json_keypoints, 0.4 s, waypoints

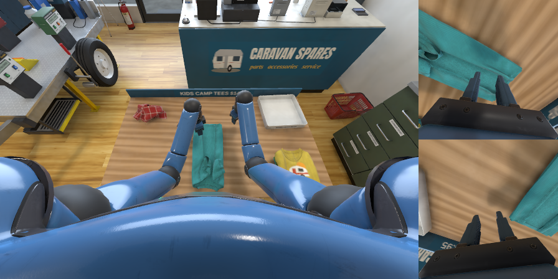R 605 -169 106, 18 -3 -98, -55 82 -13, 36. L 528 60 106, 6 -6 -100, 94 33 4, 36. Base. Head 0 62. Camera 95 0 807, 47 0 -88, 0 -100 0
{"right": {"points": [583.0, -164.7, 223.5, 620.2, -191.9, 109.1, 589.1, -145.4, 101.9]}, "left": {"points": [520.1, 67.5, 225.1, 553.9, 69.0, 106.7, 501.4, 50.8, 104.5]}, "base": [0.0, 0.0, 0.000], "head": [0.001, 1.082]}

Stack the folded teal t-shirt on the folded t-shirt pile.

{"right": {"points": [596.9, -121.6, 213.9, 635.6, -135.5, 97.2, 583.4, -105.4, 91.9]}, "left": {"points": [560.2, 78.6, 214.8, 598.7, 85.7, 97.5, 541.1, 71.1, 92.8]}, "base": [0.1, 0.1, -0.001]}
